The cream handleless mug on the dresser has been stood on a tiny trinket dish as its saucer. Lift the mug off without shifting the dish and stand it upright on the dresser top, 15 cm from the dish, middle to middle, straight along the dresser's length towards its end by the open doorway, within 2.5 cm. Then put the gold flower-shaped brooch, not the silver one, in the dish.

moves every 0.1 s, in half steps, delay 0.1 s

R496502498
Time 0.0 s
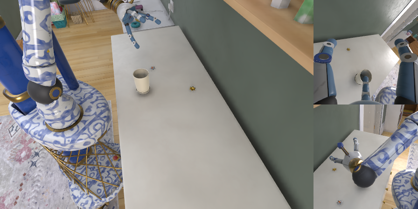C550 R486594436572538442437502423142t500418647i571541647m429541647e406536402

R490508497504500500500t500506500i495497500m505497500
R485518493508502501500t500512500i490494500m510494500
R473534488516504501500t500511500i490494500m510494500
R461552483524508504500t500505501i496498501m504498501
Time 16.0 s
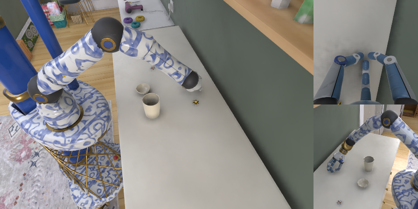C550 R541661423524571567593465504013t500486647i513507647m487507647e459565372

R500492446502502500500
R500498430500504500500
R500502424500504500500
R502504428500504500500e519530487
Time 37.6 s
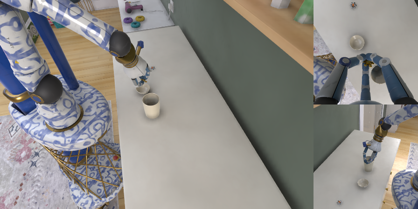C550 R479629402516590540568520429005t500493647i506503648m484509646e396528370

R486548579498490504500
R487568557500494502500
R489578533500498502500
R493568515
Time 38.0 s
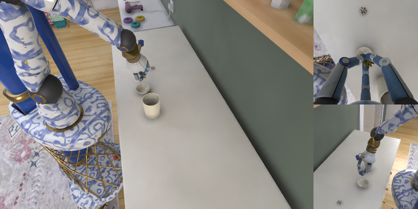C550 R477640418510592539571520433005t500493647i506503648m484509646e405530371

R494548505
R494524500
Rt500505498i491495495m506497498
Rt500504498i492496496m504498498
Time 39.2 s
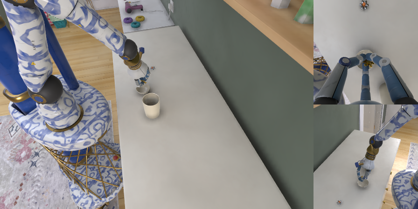C550 R476649419510592538571520433006t500493647i506503648m484509646e414532371

hold
R496510500
R494520504
R494532505
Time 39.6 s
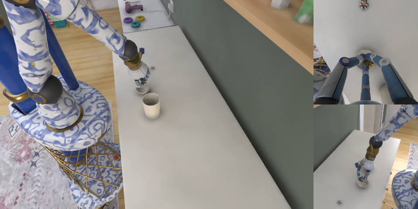C550 R476650420510592538571520433006t500493647i506503648m484509646e415532371

R494536504
R494530502
R494520500
hold
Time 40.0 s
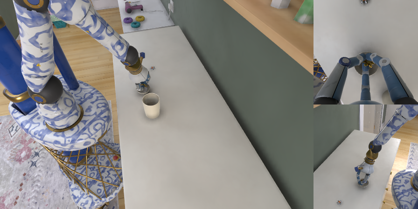C550 R476656421510592538571520433006t500493647i506503648m484509646e421534370

hold
hold
R496504498
Rt500503499i494497497m504498499
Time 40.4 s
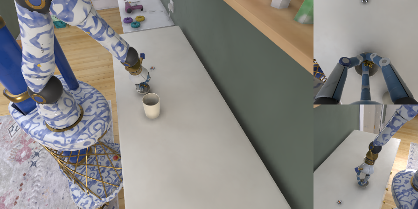C550 R476657421510592538571520433006t500493647i506503648m484509646e422535370

Rt500501500i498499499m501499500
Rt500499500i501500500m499500500
Ri501501500m499501500
Rt500498499i501501499m498501499
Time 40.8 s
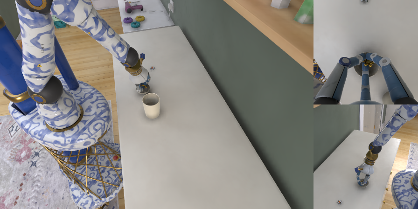C550 R476657421510592538571520433008t500492647i508504648m483509647e422535370

Rt500497500i502501500m498502500
Rt500491500i508504499m494504500
Rt500489500i510506499m493505500
Rt500492500i508505499m495503500
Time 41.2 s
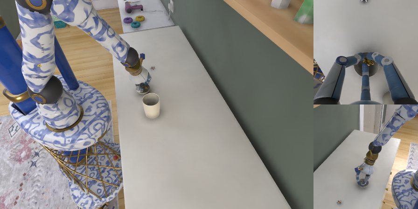C550 R476657421510592538571520433014t500488647i510505648m481511646e422535370

Ri504503500m498501501
hold
hold
Rm500501500
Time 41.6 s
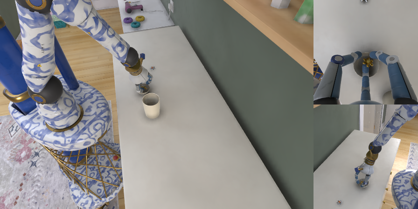C550 R476657421510592538571520433028t500480647i517510647m477513647e422535370

R494500498
R494498498
R494496496
R495494494
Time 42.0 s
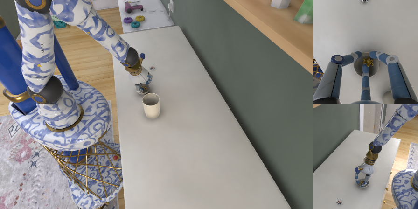C550 R476657421510592538571520433028t500480647i517510647m477514647e422535370

R495490492m501499500
R495486492
R493472491m503498500
R493458491m503498500
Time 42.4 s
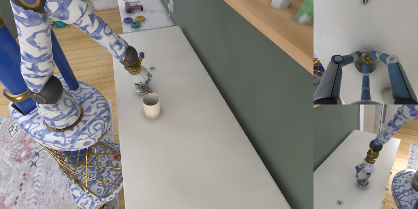C550 R476654419510592538571520433028t500480647i517510647m478513647e419534370

R491438487504500498500m504497500
R493424485508498499500m504498500
R491416483514498497500
R491420483518500495500
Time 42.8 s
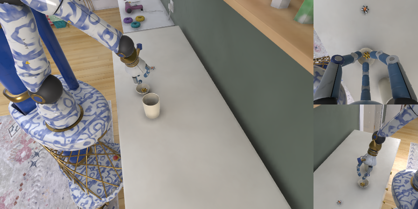C550 R475642417511591541572521434025t500480647i517510647m481511647e407530371

R491432483518500495500
R493450487514500497500
R495474494508498499500
R496492496
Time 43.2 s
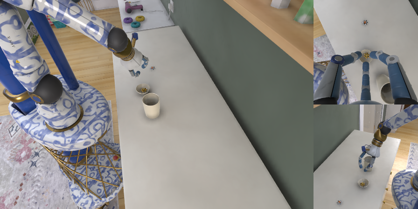C550 R474627415514584552572527436024t500480647i517510647m483510647e394528372

hold
hold
hold
hold
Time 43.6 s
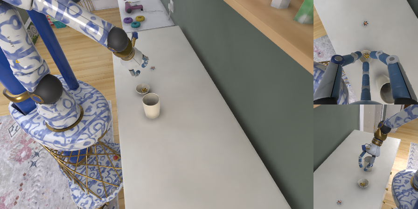C550 R474626415514584553573527437024t500480647i517510647m483510647e394528372

R494502498
hold
R494502498
hold
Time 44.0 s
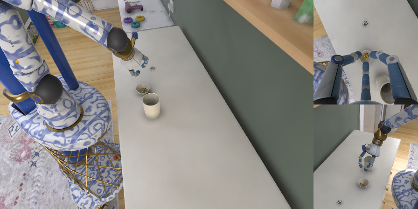C550 R474626415514584553573527437024t500480647i517510647m483510647e394528372

hold
hold
hold
hold
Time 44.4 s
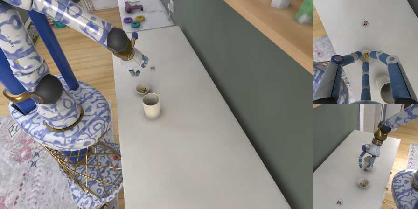C550 R474626415514584553573527437024t500480647i517510647m483510647e394528372

hold
hold
hold
hold
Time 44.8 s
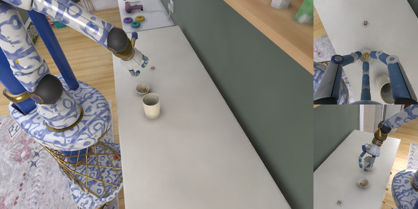C550 R474626415514584553573527437024t500480647i517510647m483510647e394528372

hold
hold
hold
hold
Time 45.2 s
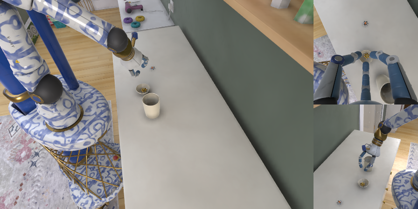C550 R474626415514584553573527437024t500480647i517510647m483510647e394528372

hold
hold
hold
hold
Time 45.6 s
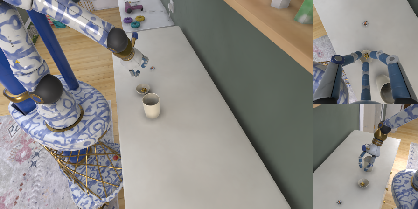C550 R474626415514584553573527437024t500480647i517510647m483510647e394528372

done
